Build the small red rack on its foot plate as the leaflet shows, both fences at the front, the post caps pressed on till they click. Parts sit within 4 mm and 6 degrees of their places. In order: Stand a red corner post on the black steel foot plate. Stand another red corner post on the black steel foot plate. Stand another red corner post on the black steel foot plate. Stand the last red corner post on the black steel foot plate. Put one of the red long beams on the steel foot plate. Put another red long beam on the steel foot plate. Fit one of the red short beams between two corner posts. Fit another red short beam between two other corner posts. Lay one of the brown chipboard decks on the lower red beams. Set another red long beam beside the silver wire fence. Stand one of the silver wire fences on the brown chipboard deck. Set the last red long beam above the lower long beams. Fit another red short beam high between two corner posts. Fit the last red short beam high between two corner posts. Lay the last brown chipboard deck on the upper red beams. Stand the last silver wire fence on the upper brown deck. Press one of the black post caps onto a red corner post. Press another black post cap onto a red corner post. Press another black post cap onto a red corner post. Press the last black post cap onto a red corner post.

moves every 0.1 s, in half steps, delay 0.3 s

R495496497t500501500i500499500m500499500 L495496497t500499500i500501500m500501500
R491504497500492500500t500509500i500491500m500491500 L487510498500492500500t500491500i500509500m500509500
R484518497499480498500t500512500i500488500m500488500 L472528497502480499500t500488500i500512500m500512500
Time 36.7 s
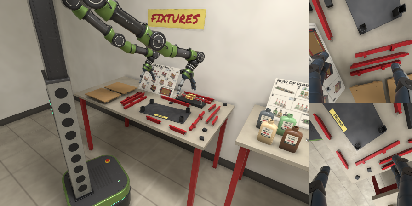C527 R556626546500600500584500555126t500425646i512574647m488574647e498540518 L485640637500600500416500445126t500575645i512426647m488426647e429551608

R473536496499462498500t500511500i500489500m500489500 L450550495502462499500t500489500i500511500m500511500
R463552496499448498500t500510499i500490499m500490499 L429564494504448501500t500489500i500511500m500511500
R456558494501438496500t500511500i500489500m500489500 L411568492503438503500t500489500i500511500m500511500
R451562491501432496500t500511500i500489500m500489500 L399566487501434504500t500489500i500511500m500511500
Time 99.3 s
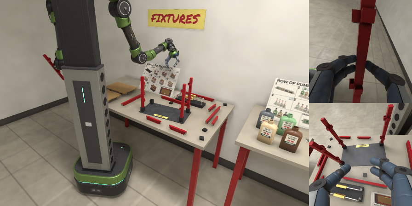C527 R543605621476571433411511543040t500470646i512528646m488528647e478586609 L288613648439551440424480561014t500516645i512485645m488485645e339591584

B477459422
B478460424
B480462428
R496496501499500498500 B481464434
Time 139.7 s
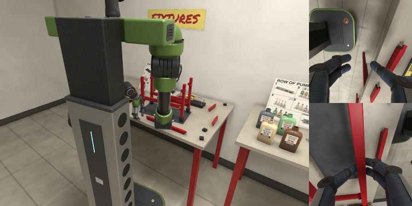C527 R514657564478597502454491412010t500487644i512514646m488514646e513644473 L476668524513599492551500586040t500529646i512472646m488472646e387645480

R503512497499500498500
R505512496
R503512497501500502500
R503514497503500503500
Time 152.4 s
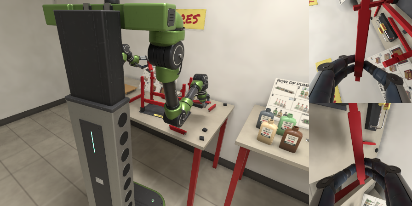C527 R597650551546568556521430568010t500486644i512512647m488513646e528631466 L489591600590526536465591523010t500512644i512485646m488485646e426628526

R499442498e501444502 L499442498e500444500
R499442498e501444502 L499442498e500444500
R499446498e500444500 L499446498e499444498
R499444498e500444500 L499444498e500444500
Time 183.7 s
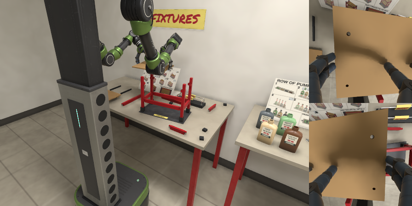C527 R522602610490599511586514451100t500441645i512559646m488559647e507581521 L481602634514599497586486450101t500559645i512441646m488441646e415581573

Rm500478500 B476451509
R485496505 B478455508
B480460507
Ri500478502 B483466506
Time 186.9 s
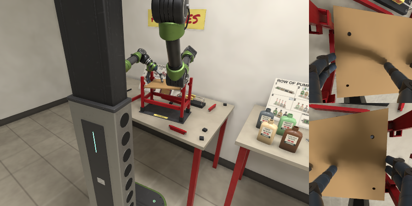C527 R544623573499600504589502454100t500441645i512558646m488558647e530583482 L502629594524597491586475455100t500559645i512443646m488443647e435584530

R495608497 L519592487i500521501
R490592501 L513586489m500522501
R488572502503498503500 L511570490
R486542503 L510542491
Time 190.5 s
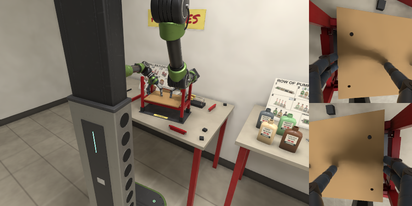C527 R547655571489599510588515454095t500441645i512553647m488553647e532584480 L502655594514599497588487454094t500559645i512448647m488448647e437583530

R497492497i500491500m500490500 L501492497i500509500m500510500
R499490498i500493500m500492500 L499490498i500507500m500508500
R501486497i500495500m500494500 L497486499i500505500m500506500
R503482495i500496500m500495500 L496480499i500503500m500504500
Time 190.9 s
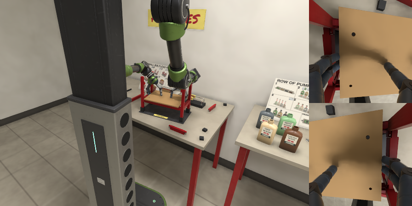C527 R547654570488599511588515454092t500441645i512551648m488551648e532584480 L502654594514599497588486454092t500559645i512450648m488450648e437583530

R504474494i500498500m500497500 L494472500i500502500m500503500
R504468492i500502500m500499500 L492466501i500498500m500501500
R504474494i500508499m500507499 L494474500i500492499m500492499
Ri500509499m500510499 L496484499i500491499m500490499
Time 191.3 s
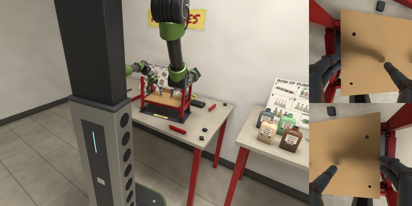C527 R548652570488599511588516455089t500441645i512548648m488547648e532584479 L501652595515599497587486454090t500559645i512452647m488453648e436584529

Ri500507499m500509499 Li500493499m500491499
hold
Li500498500
hold
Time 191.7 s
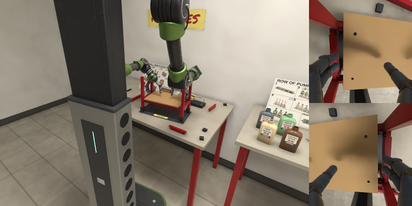C527 R548649570488599511588516455098t500441645i512556647m488555647e532585479 L500649595515599497587486454098t500559645i512444647m488444647e436584529

Rm500501500
hold
hold
L497498499
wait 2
R499468498t500509500i500492500m500491500 L499470496t500492500i500508500m500508500
R501438497501498497500t500513500i500488500m500488500 L495440497502504499500t500488500i500512500m500512500
R516410484508486491500t500513500i500488500m500488500 L474414504511516503500t500488500i500512500m500512500
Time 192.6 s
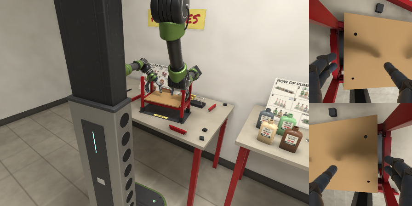C527 R548649570488599511588516455100t500441645i512557647m488558647e532585479 L500649595515599497587486454100t500559645i512442647m488443647e436584529

R534400470513472483500t500513500i500488500m500488500 L450406514525530504500t500488500i500512500m500512500
R558416460518460477500t500513500i500488500m500488500 L427424533534542506500t500488500i500512500m500512500
R576440456522454476500t500512500i500488500m500488500 L416448551538550506500t500488500i500512500m500512500
R589466464523452475500t500512500i500488500m500488500 L415474568538554506500t500488500i500512500m500512500
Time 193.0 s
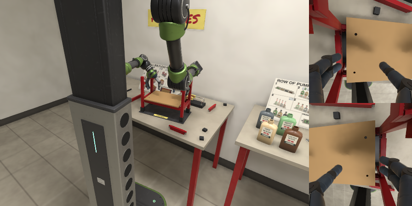C527 R551638568491599514591514461072t500455645i512544647m488545647e532586477 L497638596514599502584489447074t500546646i512455647m488455647e434585528

R593484476524452477500t500503500i500497500m500497500 L425488578538556506500t500497500i500503500m500503500
R592496486524452477500t500508498i500494499m500494499 L433500577538556506500t500487497i500510498m500510498
R590506491524454477500t500503500i500497500m500497500 L439508571535558505500t500498500i500501500m500501500
R584516493524454477500t500504500i500495500m500495500 L443518557534560506500t500488497i500509498m500509498
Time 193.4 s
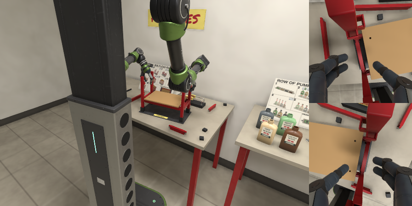C527 R564630563499597525599504486046t500469645i512532647m488532647e535586474 L484631606514597519565505425048t500533646i512468647m488468647e431585529

R580524493524456477500t500499501i500499500m500499500 L447526538534560506500t500502501i500501501m500500501
R575528490525456479500t500511497i500491498m500491498 L450532521532562506500t500493498i500506499m500506499
R571532487523456480500t500501500i500498500m500498500 L453538505529562505500t500505502i500498501m500498501
R570534481520454483500t500507498i500494499m500495499 L456540494525564506500
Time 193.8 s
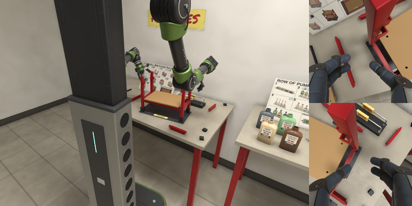C527 R579632562503592539599492512039t500472645i512528646m488528646e540584475 L475634617520593532538523410034t500525644i512474646m488474646e429583533

R569534479518454484500t500495502i500502501m500502501 L459544484523564507500
R568534475516454484500 L463544478521566508500
R565532474514456485500 L466544473520564508500
R555528475511462488500 L472538473515556508500
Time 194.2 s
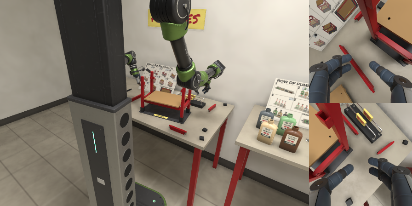C527 R590638560500587550592480535029t500477644i512523646m488524646e546582476 L468640617530588537504538407039t500529646i512472646m488473646e426585530

R544520479508470491500 L479530473511546507500
R527512485504480494500 L486518484508530506500
hold
hold
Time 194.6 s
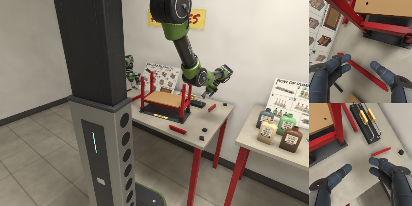C527 R600643557494583556580471552036t500473646i512526646m488526646e554577477 L464647613538586534473545415040t500529646i512472646m488472646e424587526

L497500497
R499498498
hold
B502501501
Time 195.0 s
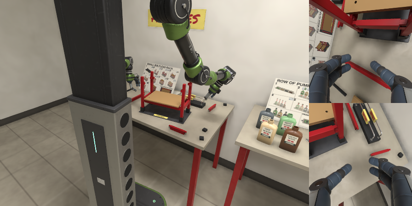C527 R602643556493583556577469555036t500473646i512526646m488526646e555576478 L463648613539586533467547418040t500529646i512472646m488472646e424588525

B509502504
L500500500 B519505509
B529507513
B537510517
B544511520
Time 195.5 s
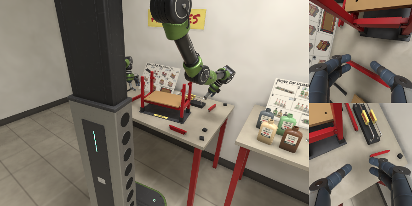C527 R601643561492582556577469556036t500473646i512526646m488526646e556576483 L461647615539586534468547418040t500529646i512472646m488472646e424588529

B547512521
B548513522
B548513522
B545512521
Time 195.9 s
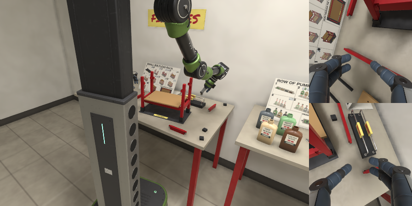C527 R598644589489583555573469561036t500473646i512526646m488526646e558576508 L456649635537586536473547416040t500529646i512472646m488472646e423588545

B540510518
B533509515
B524506512
B514504507
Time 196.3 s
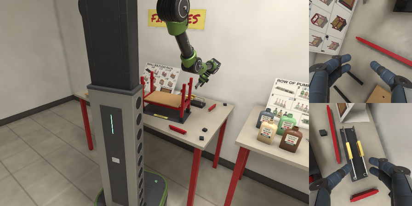C527 R593644617486583554569469565036t500473646i512526646m488526646e557576533 L448649655534586538478547414040t500529646i512472646m488472646e421588562

hold
hold
hold
hold
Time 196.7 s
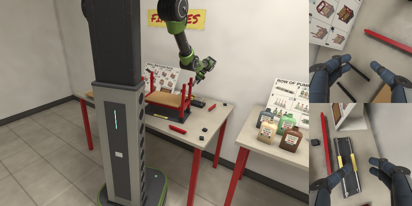C527 R591644627484583554568469567036t500473646i512526646m488526646e556577542 L445649662534586539480546414040t500529646i512472646m488472646e420588568

hold
hold
hold
hold
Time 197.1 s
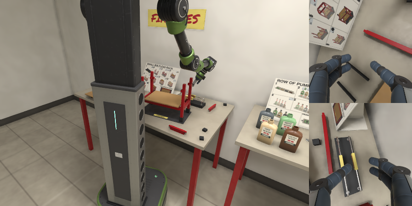C527 R591643626484583554568469567036t500473646i512526646m488526646e557576543 L445648661533586539480547414040t500529646i512472646m488472646e420588569

hold
R496498495503488495500 L500498494503508503500
R494498496504474492500 L501502491504516505500
R492500496504456486500 L504506488505526509500
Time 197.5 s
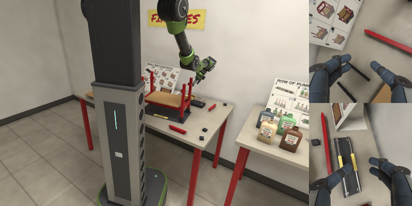C527 R591643627484583554568469567036t500473646i512526646m488526646e557576542 L445648661533586539480547414040t500529646i512472646m488472646e420588568

R490500495505444484500 L505508484506532513500
R489500493506436481500 L504508482507536515500
R489500491506432481500 L504506480509538514500
R488500489506432479500 L506506479509540514500
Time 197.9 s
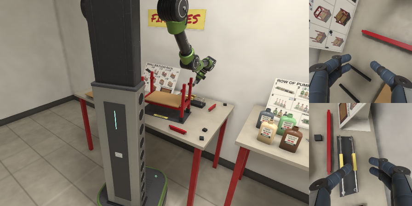C527 R590644626479583552552464578036t500473646i512526646m488526646e557575544 L445649660534586537468548418040t500529646i512472646m488472646e421588568

R489500491506432479500 L506508479507540515500
R489500491506432479500 L506508479507540515500
R489500493506432481500 L506508479507540515500
R489500493504432482500 L506508479507540515500
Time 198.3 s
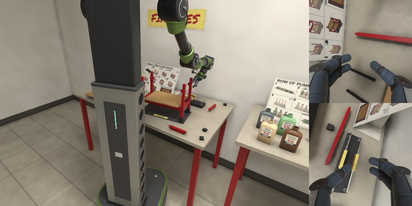C527 R588644625469584546515457589036t500473646i512526646m488526646e556574547 L446650657535588533447548430040t500529646i512472646m488472646e421589565

R490500495504432482500 L506508481507540515500
R492500494504432480500 L504508480508540516500
R490500495504430480500 L506506479509540516500
R490500495504430480500 L506506479509540514500
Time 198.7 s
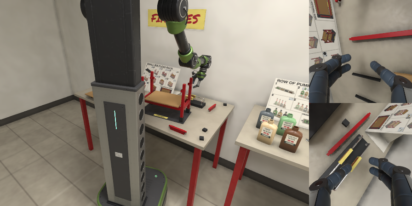C527 R586645624463586535477455586036t500473646i512526646m488526646e555573549 L447652654535589529429545445040t500529646i512472646m488472646e422590562

R490500495504430482500 L506506479507540515500
R490502495503432482500 L506508479507540515500
R492502494503432482500 L504506482507540515500
R491504497502432480500 L504508482507540515500
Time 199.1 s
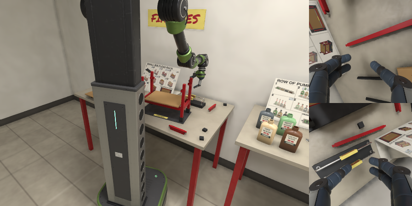C527 R585645623461589522441457568036t500473646i512526646m488526646e552574550 L448653650533591525416540465040t500529646i512472646m488472646e423591559

R491502499502432480500 L506508481507540515500
R491504499502432480500 L506508479508538516500
R491502499502432480500 L506506481508538516500
R491506497500432481500 L504508482507538515500
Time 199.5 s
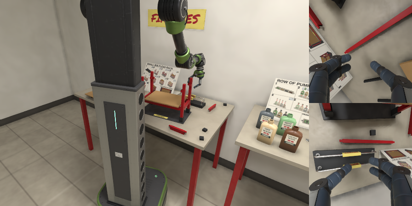C527 R584646622464593508416464540036t500473646i512526646m488526646e548576549 L449655647531593521407534486040t500529646i512472646m488472646e423592555

R491504499500430481500 L504508480507540515500
R491506499500430481500 L506510481507540515500
R489508499500432481500 L506510481507540515500
R491510499500432481500 L504510482505538515500
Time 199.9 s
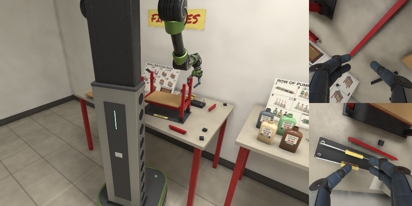C527 R583647622473596496404473505036t500473646i512526646m488526646e544578547 L450656645527595518404526508040t500529646i512472646m488472646e423593552

R491512499500432481500 L504512482505538515500
R489514499500432481500 L504514482507538515500
R489518499499432479500 L506518481507538515500
R489522499499432479500 L506520481507538515500
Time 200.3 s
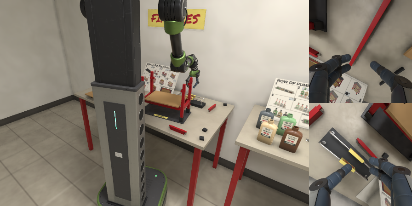C527 R582648622486598488407483467036t500473646i512526646m488526646e540582544 L451658642523596515406517530040t500529646i512472646m488472646e422593548

R490532501499434477500 L504528482507536515500
R490552501498442480500 L505546484504532513500
R492570501499452484500 L504564486504526511500
R494574500501468489500 L503570491503518508500
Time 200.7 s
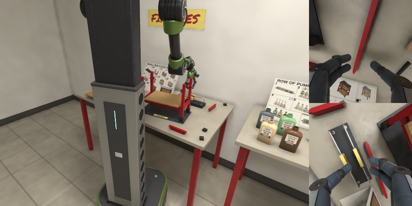C527 R581652622503599485424492435036t500473646i512526646m488526646e536585539 L452662639518597515414508550040t500529646i512472646m488472646e421594544

R497566499 L501562496
R499542498 L501542497
hold
R499506496
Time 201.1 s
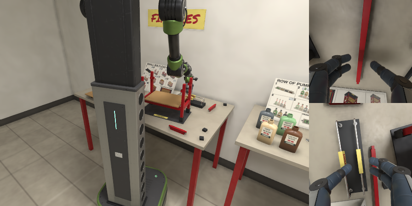C527 R580663623514598486440497420036t500473646i512526646m488526646e534586538 L453672638514598514420503560040t500529646i512472646m488472646e422594544

R499500496500500500500
hold
hold
hold
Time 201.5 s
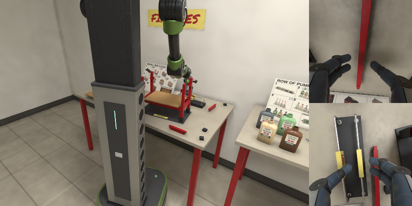C527 R580666623514598486440497420036t500473646i512526646m488526646e534585538 L453675638514598514420503560040t500529646i512472646m488472646e422594545

hold
L498500501
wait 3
R500516500t500505500i500496500m500496500 L500522500t500495500i500504500m500504500
R500532500i500495500 L501544502500498500500t500494500i500505500m500505500
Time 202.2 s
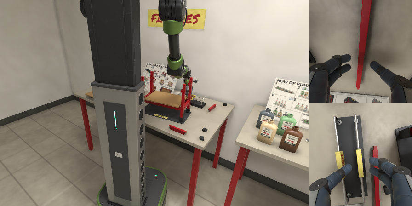C527 R580666623514598486440497420036t500473646i512526646m488526646e534585538 L453675638514598514420503560040t500529646i512472646m488472646e422594545

R500542500t500506500m500496500 L501560504t500494500
R500540500t500506500i500495500m500496500 L501560504t500494500i500505500m500505500
R500528500t500506500i500495500m500496500 L500542500t500494500i500505500m500505500
Rt500506500i500495500m500496500 L499522498t500494500i500505500m500505500
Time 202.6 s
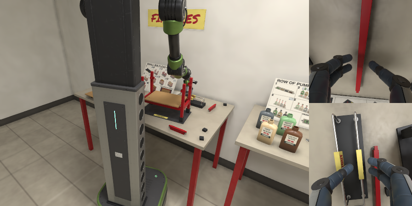C527 R580670623514598486440497420027t500478646i512522646m488522646e535584540 L453681638514598514420503560031t500524646i512476646m488476646e423593548

Rt500506500i500495500m500496500 Lt500494500i500505500m500505500
Rt500506500i500495500m500496500 Lt500494500i500505500m500505500
Rt500506500i500495500m500496500 Lt500494500i500505500m500505500
Rt500506500i500495500m500496500 Lt500499499i500505500m500505500
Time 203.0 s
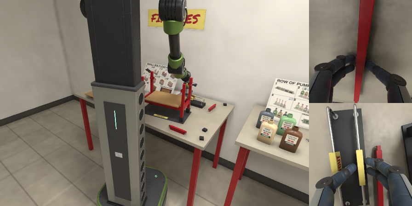C527 R580674623514598486440497420015t500485646i512516646m488518646e536583542 L453686638514598514420503559018t500517646i512482646m488482646e424593550

Rt500500499i500500499m500496501 Lt500497499i500501500m500501500
Rt500502499i500498499m500500501 Lt500487495i500508497m500508497
R499496496t500513494i500490496m500493497 L499496498t500477489i500515493m500516493
R499490498t500523488i500483493m500485492 L499490498t500472484i500521490m500522490
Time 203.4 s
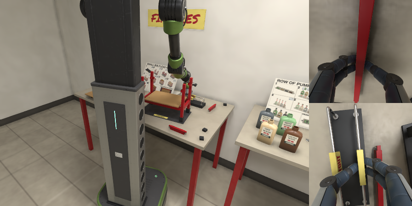C527 R580674623514598486440497420009t500488647i512514647m488515647e536583542 L453686638514598514420503559013t500515646i512485647m488485647e424593550

R499476498t500529483i500477490m500479489 L499474498
R499458498t500527484i500477489 L499452498i500522490m500523489
R499430498t500526485m500479490 L499418498
R492404496500498500500 L501384497
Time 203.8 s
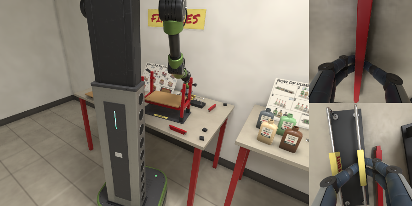C527 R580673623514598486440497420006t500491645i512514646m488514646e536584541 L453685638514598514420503560010t500512645i512485646m488485647e424593550

R469392489500492500500 L509362489501506496500
R438394478500486500500 L516350478502514493500
R410402469503480501500 L524348465503522491500
R390410461503476501500 L530346458504526488500
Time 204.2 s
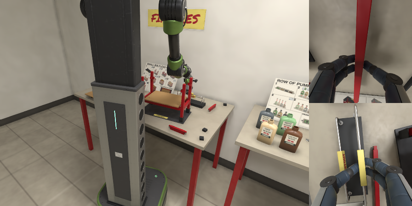C527 R579660623514598486441497419006t500491645i512514646m488514646e533587536 L453669638514598514420503560010t500512645i512485646m488485647e421594544

R379418452503474501500 L533348453504530486500
R372424445503472501500 L537350452504532486500
R372432437501472502500 L537352448506534485500
R370442427498474501500 L541356446506536485500
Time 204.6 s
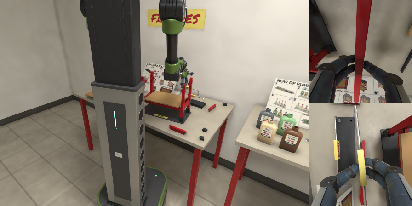C527 R563645617516598490451499413006t500491645i512514646m488514646e527591523 L458645632522596514429506570010t500512645i512485646m488485647e417594536

R374458411496480499500 L542364444503536484500
R379470397494486496500 L546374441504538486500
R391478382494496496500 L551392437501540489500t500475487
R403482372495506497500 L558414432499540492500
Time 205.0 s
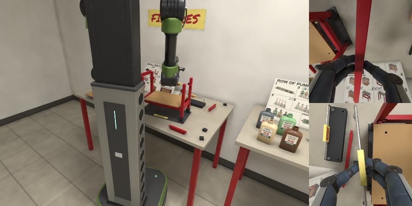C527 R543635607517598492465499406006t500491645i512514646m488514646e522594509 L464622624532594512444509582010t500512645i512485646m488485647e415594532

R417484363496516501500 L567444427496544495500
R427488362497522503500 L574474425494544500500
R437506373497522505500 L573500427492542503500
R448528395497520505500 L566514438493538504500
